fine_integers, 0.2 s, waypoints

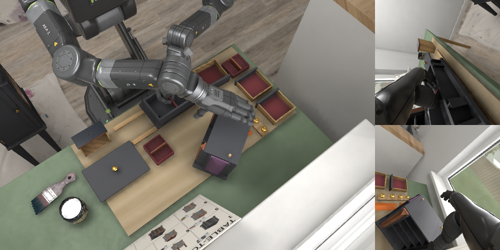R 692 13 1053, 21 3 -98, 63 76 16, 96, tips 14 -29 113, 21 121 114, 4 122 115, -13 122 112, -29 118 91. L 454 -13 844, 56 -5 -83, 6 100 -2, 0, tips 16 -39 123, 23 -55 125, 6 -54 125, -10 -41 58, -20 -38 54. Base. Camera 967 -325 1887, -34 26 -90, 59 81 1
69248,1290,105333,10187,27676,1535,9600,1438,-2871,11305,2130,12065,11402,440,12153,11539,-1267,12231,11206,-2873,11825,9084,45413,-1315,84443,719,25415,-514,21,1566,-3910,12343,2280,-5458,12515,642,-5405,12465,-974,-4080,5773,-2021,-3802,5394,0,0,0

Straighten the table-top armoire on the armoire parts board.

70494,2601,103812,13295,27624,1670,9600,1546,-2544,11519,2131,11906,11506,440,11954,11639,-1271,12227,11212,-2876,11829,9080,45395,-1302,84547,720,25412,-520,23,1824,-6409,11190,2060,-4222,11913,510,-4245,11860,-999,-4116,5715,-1937,-3837,5389,0,-2,0
